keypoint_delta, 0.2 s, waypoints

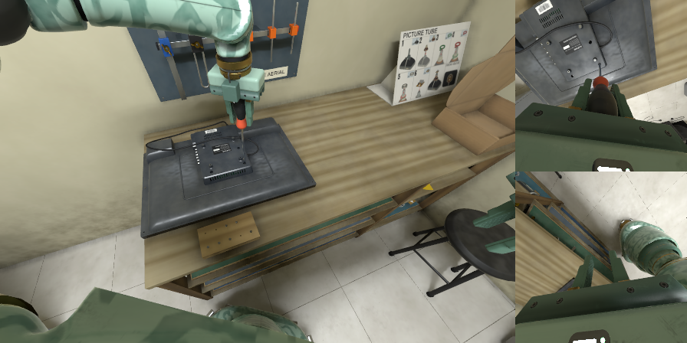R 370 295 100, -1 100 0, -20 -1 -98, 30. L -42 302 398, 2 100 2, 96 -2 -29, 35. Base. Head 11 53. Camera 1263, 0 80 60, 100 0 0

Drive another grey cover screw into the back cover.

R500500500 L501500499464500523530499482 B500500500
